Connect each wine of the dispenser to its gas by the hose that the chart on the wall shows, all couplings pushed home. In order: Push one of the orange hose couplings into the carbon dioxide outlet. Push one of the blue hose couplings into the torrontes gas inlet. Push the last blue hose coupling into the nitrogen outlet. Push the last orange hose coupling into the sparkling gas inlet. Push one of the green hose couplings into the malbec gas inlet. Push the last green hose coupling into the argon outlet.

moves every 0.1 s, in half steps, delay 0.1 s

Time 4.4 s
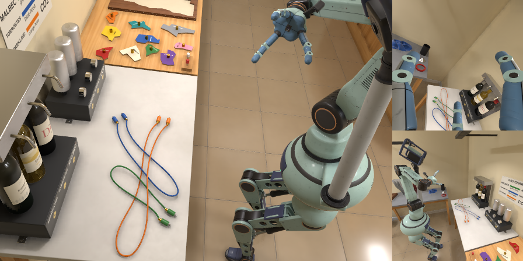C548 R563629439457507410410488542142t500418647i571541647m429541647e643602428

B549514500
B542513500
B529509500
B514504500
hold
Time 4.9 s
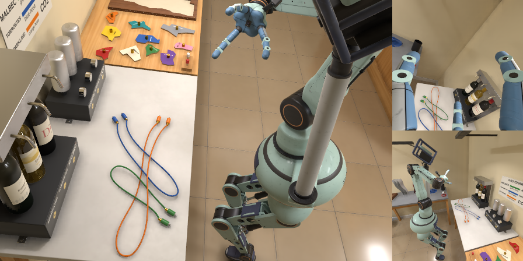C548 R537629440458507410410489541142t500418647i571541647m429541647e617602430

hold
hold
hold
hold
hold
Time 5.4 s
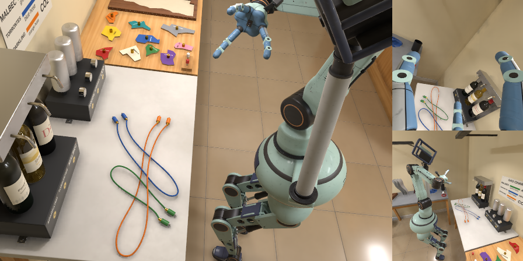C548 R539629440458507410410489542142t500418647i571541647m429541647e618602430

hold
hold
hold
R500506500e500506500
R500522500e500520500
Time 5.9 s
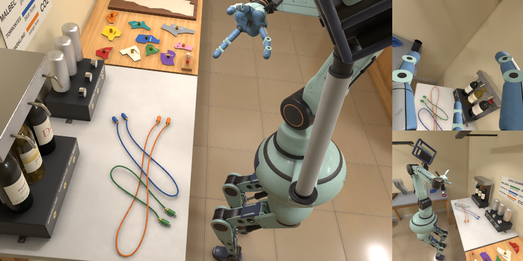C548 R539629440458507410410488542142t500418647i571541647m429541647e618602430

R500538500e497534500
R500546500e497540500
R500550500e496540502
R500546500e497538500
R500540500e497538497
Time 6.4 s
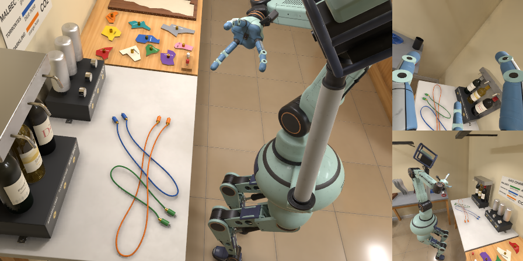C548 R539641440458507410410489542142t500418647i571541647m429541647e617610430

R500532500e498540496
R500518500e499532494
hold
hold
R500500500
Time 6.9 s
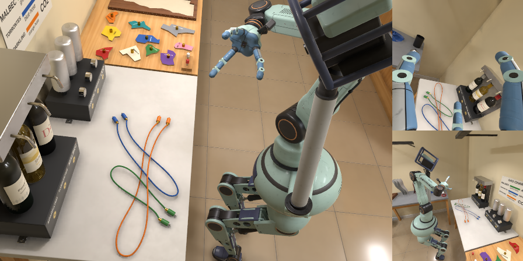C548 R539646440458507410410488542142t500418647i571541647m429541647e617618429

hold
hold
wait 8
R494514508501496496500t500502500i498499500m502499500
R486526514501490490500t500512500i490494500m510494500
R482532519503482484500i490494500m510494500
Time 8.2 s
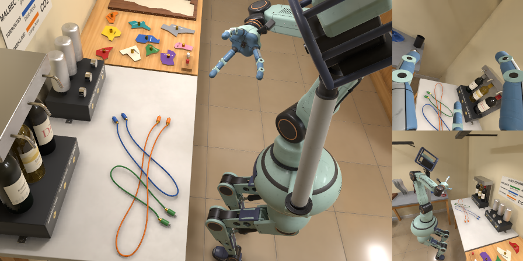C548 R539647440459507409409489540142t500418647i570541647m430541647e616618431

R482532519508476478500t500510500i491495500m509495500
R482530519511474475500t500507499i491495499m509495499
R482528516514474477500t500506500i491495500m509495500
R482530516517474480500t500505500i491495500m509495500
R482530516518474481500t500506500i490494500m510494500
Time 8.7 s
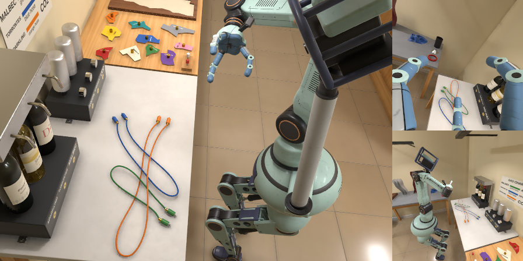C548 R534657445485522404402507517110t500435647i554531647m446531647e603616449

R482528516521474484500t500507500i490494500m510494500
R483528514524474484500t500508500i490494500m510494500
R483528514524476486500t500508500i490494498m510494498
R483528514526476488500t500508500i490494494m510494494
R484528513527476489500t500508500i490494490m510494490
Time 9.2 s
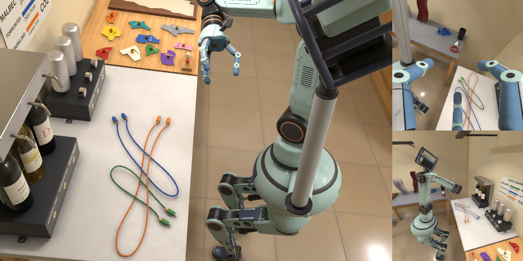C548 R530666449513542410402521496081t500446647i539523646m460523646e592618459

R484528513527478489500t500508500i489494488m511494488
R484530513529480490500t500512495i490494491m510494491
R483530511529478493500t500512491i490495495m510495495
R484530510529478493500t500511488i491495498m509495498
R484532510530480492500t500512490i495497499m505497499
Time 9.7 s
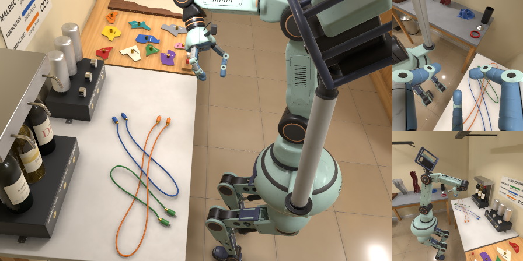C548 R527673453533560427407531483049t500460643i525514633m475514633e584620462

R484532510531480494500t500510494i496497500m505497500
R485532511529480496500t500508497i496498500m504498500
R484532510531478497500t500505499
R483534511531478497500t500505500m502499500
R483536511531478497500t500504500
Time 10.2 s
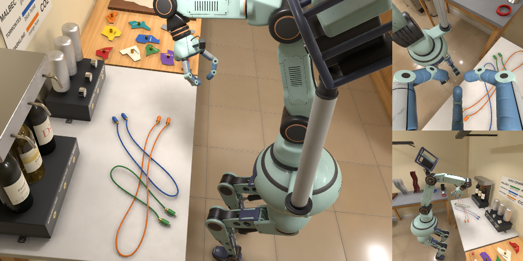C548 R522684457550576459414543475027t500475632i517510633m483510633e574624462

R483536511530478499500t500504499i497498498m503498498
R484538510530476499500t500509495i489493492m511493492
R484540510528476500500t500502499i497498498m503498498
R483540511527474502500t500507497i491495495m509495495
R481540513527472502500t500498503i506504505m494504505
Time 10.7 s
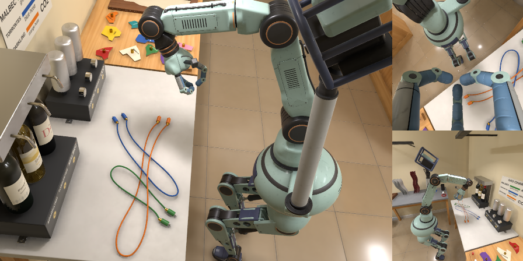C548 R518694460556582490420552470011t500483629i510506628m490506628e569626459

R481542513526470501500
R481544513524470502500
R480544515520468504500
R480544515519466503500
R478546513516466503500i501500500
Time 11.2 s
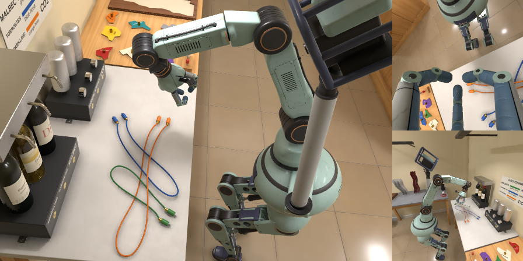C548 R513706465553581524429558461021t500481632i516509633m484509633e563629455

R477548515513464503500
R476548516510464501500
R476550516507462501500
R475554518504462501500
R473554519502462501500
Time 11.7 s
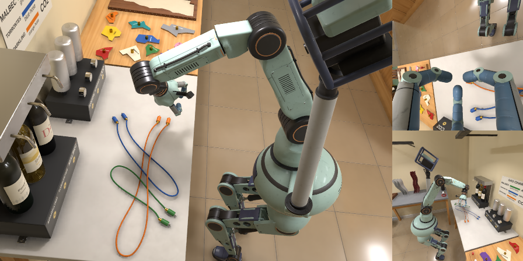C548 R506720471538578551446563444022t500481632i516509633m484509633e558632452

R472556521497462500500
R471560522496462499500
R468562523493464499500
R465568526488464498500
R466572529486466498500
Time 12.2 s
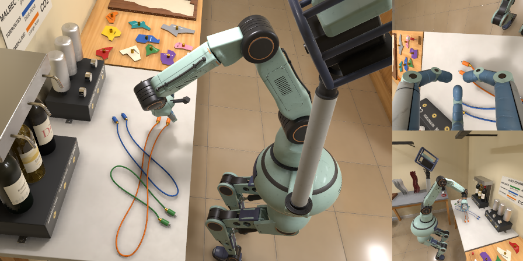C548 R497737477519579558469561427022t500481632i516509633m484509633e553636452

R467574530487470500500
R473564527492482501500
R481550520496492499500
R488528511
R497508503
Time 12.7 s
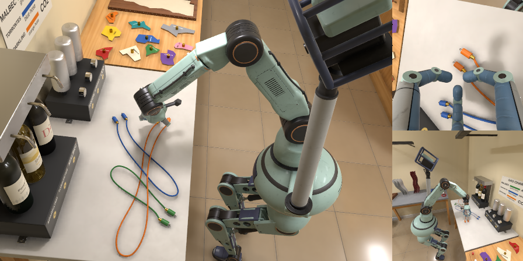C548 R489754483511584554485555418022t500481632i516509633m484509633e546642455

hold
hold
R502512507499498502500
R501526514499496502500
R502530517500494500500
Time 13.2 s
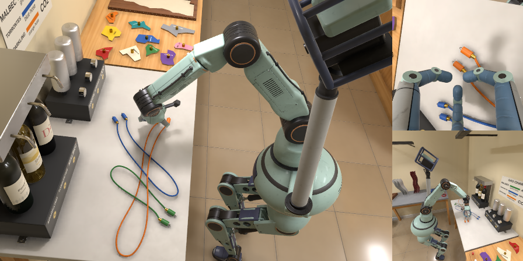C548 R489755484510584554485554417022t500481632i516509633m484509633e546642455

R503530515500494500500
R504526511
R502522507
R500520503
R500516500
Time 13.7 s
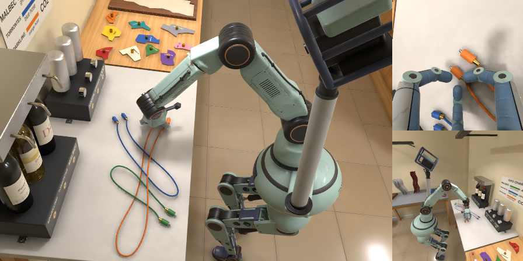C548 R490763488508584554488554417022t500481632i516509633m484509633e543645457

R500508500
hold
Ri500502501
hold
Rt500505500i496499501m504497500
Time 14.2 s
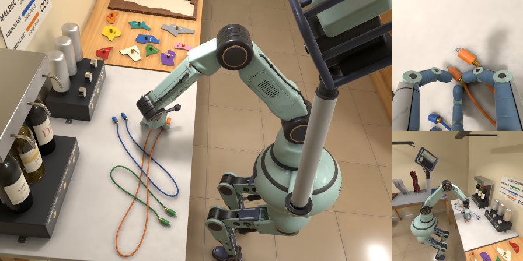C548 R490765487508584553488554417021t500481632i516508632m484509633e542646457

R500504503
Rt500505500i495498500m505497500
R503504503t500504500i495498500m505497500
R504504501t500499500i497500500
R504504501t500503498i495498496m505497496
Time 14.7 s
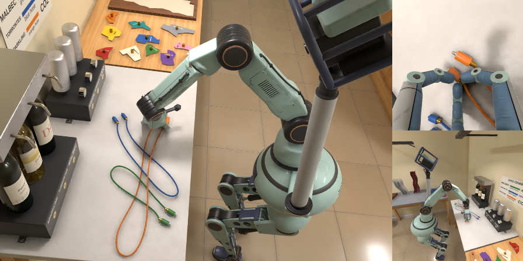C548 R490765488508584553488554417012t500486632i513507633m489506633e543646457

R504504501t500504498i494497496m505497496
R503502503
R502498501m506498496
R502494501t500503499i494497496m507497495
R501490498t500503499i493497496m508497495
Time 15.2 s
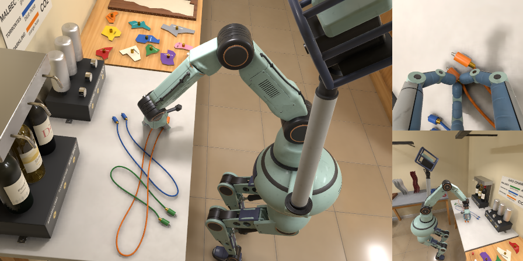C548 R491765488508584553488554417008t500488631i511506632m489505633e543645457

R500488497t500503498i492496495m508496494
R501486496t500503499m509496494
R499484494t500504498i491496494m510496493
R499480494i490496493m511495492
R498478493t500503499i489496493m512496492
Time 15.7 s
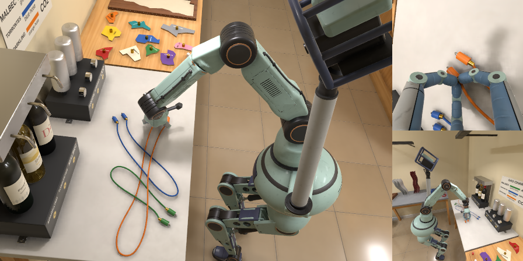C548 R491761487508584554488554417005t500492629i511504632m490503632e545644456

R499478492t500503499i488496492m512496492
R499486494i487495491m513496491
Rt500504498m514495490
Ri486494490
Rt500503499i487495491m513496491
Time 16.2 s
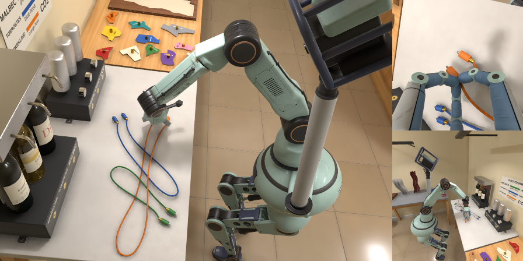C548 R491757485508584554488554417003t500493629i511504633m490503633e547641456

R499498502t500502500i489496493m512496493
R495486506503496500500m511497493
R488472514506492502500
R478462529512484505500
R473462542516476506500
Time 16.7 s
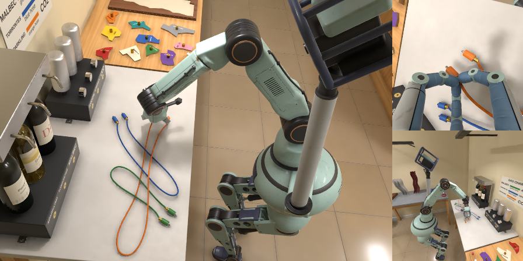C548 R489754487505583556490556418003t500494629i511504633m490503633e548640456

R469470550517470504500i490497493
R468482554517468501500
R468492554516466500500t500503499i488496492m512496492
R469498555514464499500i487495491m513495491
R472500555511462499500t500504498
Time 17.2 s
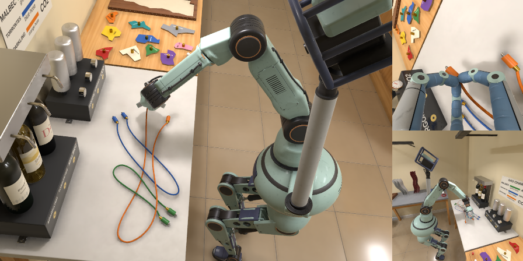C548 R479747502484573566513568428003t500494629i511504633m490503633e551639460

R474502553507462498500i486495490m514495490
R473502551505462497500
R475500549503462497500
R475500549501462496500
R475500549500462497500
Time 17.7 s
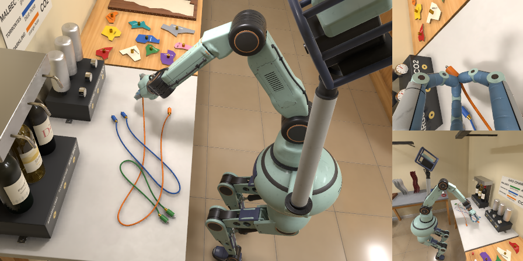C548 R471747516463571561539571441002t500494629i511504634m490503633e552638467

R475500549498462496500
R475500549497462497500
R475500549497462497500
R477500549495462496500
R473500548495462496500
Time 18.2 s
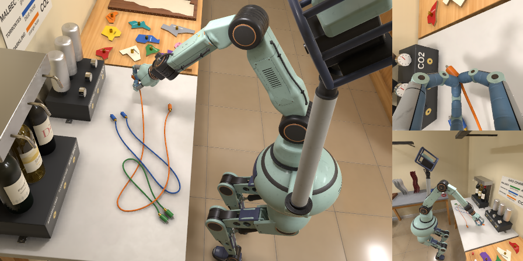C548 R464748529447573543560568458002t500494629i510504634m490503634e554640477

R468502544497462497500
R464506537497462497500t500503499i488495491m513495491
R460512532495462496500t500504498i487494490m514495490
R460518523495462496500
R457522517497462497500
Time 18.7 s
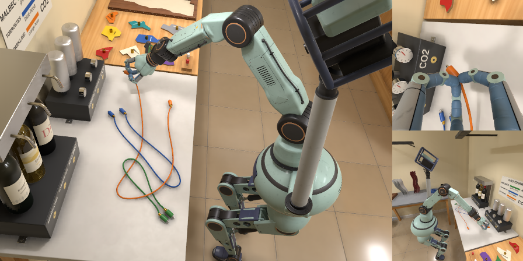C548 R455750538439577519574564479002t500494629i510504634m490503634e550650488

R453524510497466500500
R452524504497472500500
R458516504499482502500
R466508503
R480502502t500503499i488495491m513496491
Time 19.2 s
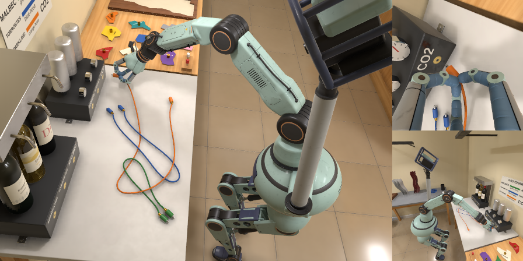C548 R443756540437578502578563497002t500494629i510504634m490503634e543662495

Rt500501500i490496493m511497493
hold
hold
R494502492500494503500
R487506484500488503500
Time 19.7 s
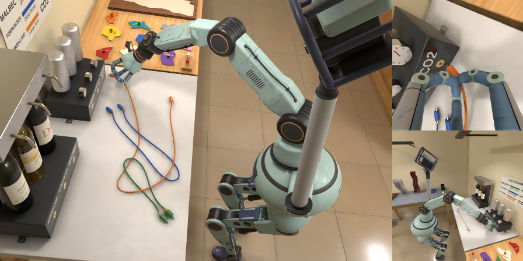C548 R442756540437577502577563497002t500494629i510504634m490503634e543663495

R487506487500490503500
R491502495
R494500501
R499500502
hold
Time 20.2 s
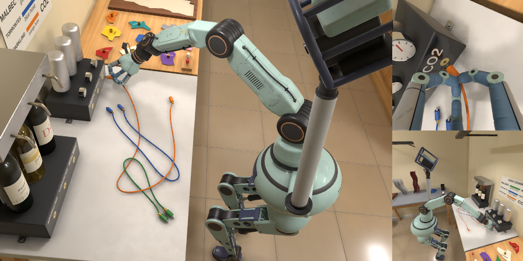C548 R439757538435576498576565502002t500494629i510504634m490503634e542665495

hold
R497500500500498500500
R492500501
R492500501500498500500
R493500499
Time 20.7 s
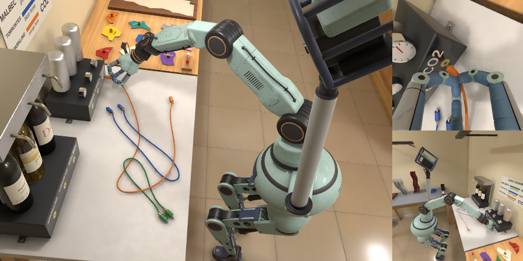C548 R438757538435576498576565503002t500494629i510504634m490503634e541666496

R493500499
R492500501
R493500502
R494500501t500502499i489496492m512496492
Rt500503499i488495491m513495491
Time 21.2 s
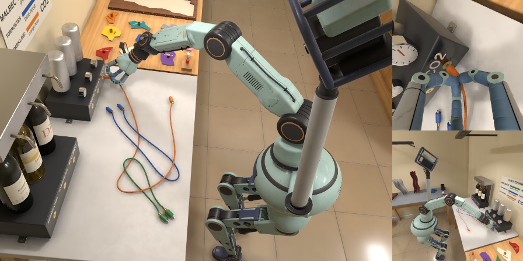C548 R437757538435576497576565503002t500494629i510504634m490503634e540667496

Rt500504498i487494490m514495490
Rm514494490
Ri486494490
hold
hold
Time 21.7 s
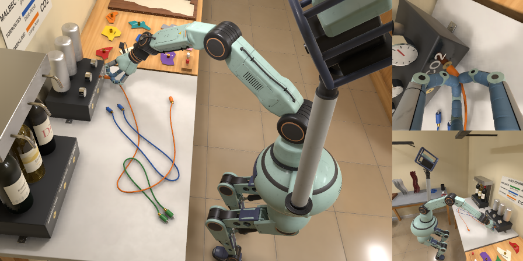C548 R436757538435576498576565503002t500494630i510504634m490503634e540667496

hold
hold
R494500501
R492500501
R490500499
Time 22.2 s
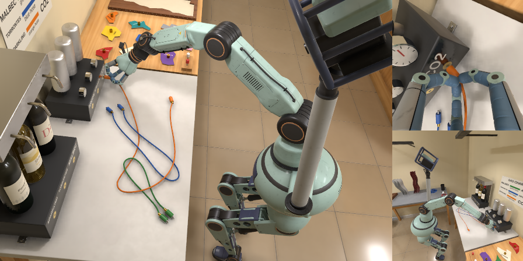C548 R436757538435576498576565503002t500495629i510505634m490503634e540668496

R489500501
R486500501
R484500500
R483500499
R480500499m515493489
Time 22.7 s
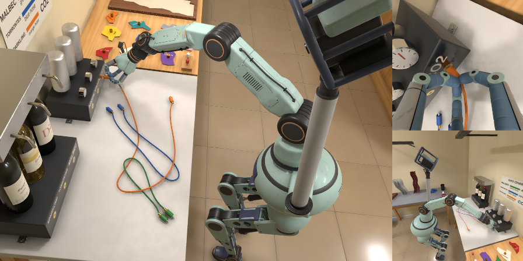C548 R435757538435576498576565503002t500496629i510506634m490504634e540669496

hold
hold
hold
hold
hold
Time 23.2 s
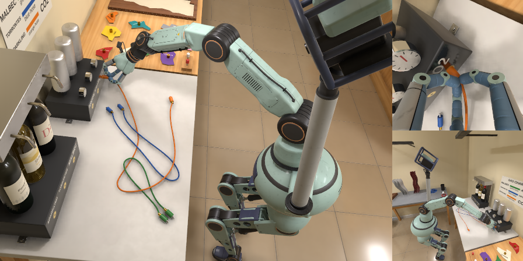C548 R434757538435576498576565503002t500496629i510506633m490505634e539670496

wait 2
R493500499t500500499i490493492m512494491
R496500499t500493502i497498496m504499495
R497500500t500487504i505502499m496504498
R500498500t500486504i507504500m494506499
R503498500t500487504i507504500m493506499
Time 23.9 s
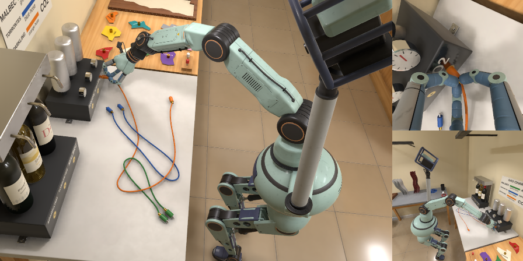C548 R434757538435576498576565503006t500491629i510506632m489505633e539669496

Rm495504500
Ri502501500m497503500
hold
Rt500495502i499500500m499501501
R500498500
R510488501t500495503
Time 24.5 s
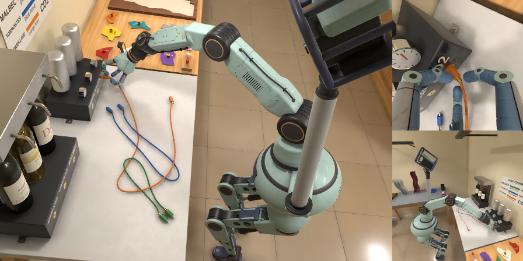C548 R435757538435576497576565503022t500482631i517510632m483510632e540669496

R521478500
R535464498500504500500t500500501m501500500
R546456494499508502500t500503499m501499500
R551454483497518503500
R547462469498528506500
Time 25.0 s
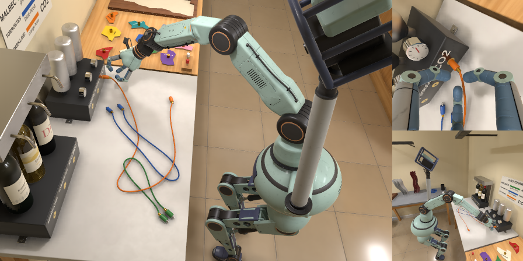C548 R443748537434575500575566499024t500479634i516510632m483510633e547655492

R532476446498534506500
R515494426496536505500
R504504417499536502500
R500506416501536498500
R497506419500536497500
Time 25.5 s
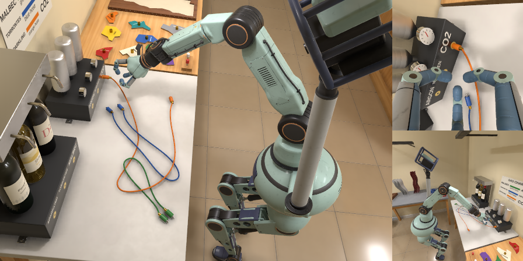C548 R448744523433572519568569477023t500480633i516510632m483510633e551644480

R497508422499536494500
R497508419496534489500
R497512414493532486500
R493520418492530485500
R490532431489528485500
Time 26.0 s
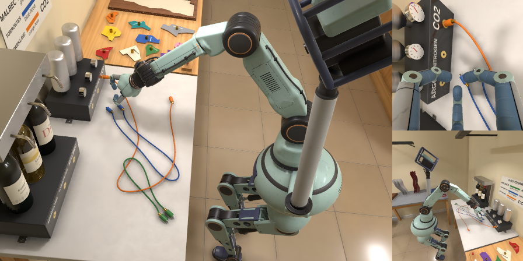C548 R448746501448577537561564454023t500480633i516510632m483510633e548642466

R488542456490520487500
R487544484494512492500
R493528499495506496500
R497510500498502499500
hold
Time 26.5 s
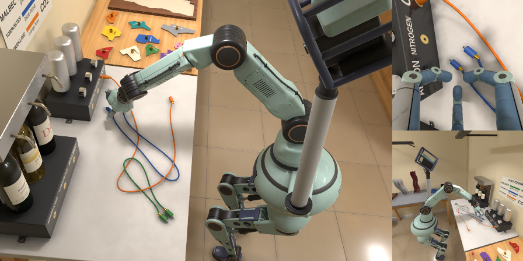C548 R446755491462584539558554439023t500480633i516510632m483510633e540650462

hold
R489512509
R480524517500498500500
R479530519
R480528517500498500500
